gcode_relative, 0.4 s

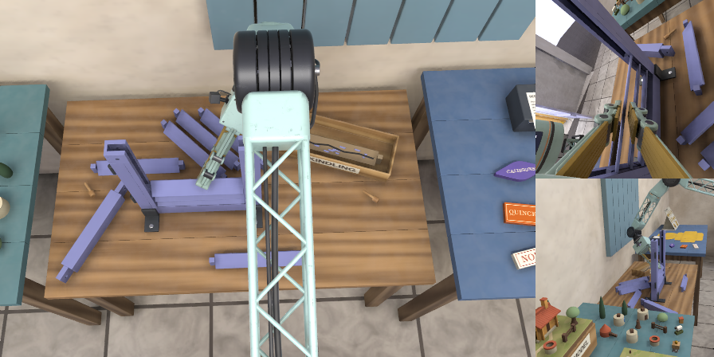R 741 36 173, -51 60 -61, 70 -13 -71, 16. Camera 215 -14 1428, 36 -8 -93, -22 -98 0

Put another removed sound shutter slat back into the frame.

G91 G1 X24.5 Y-21.0 Z14.5 A-0.6 B-3.3 C-0.1 S37.0
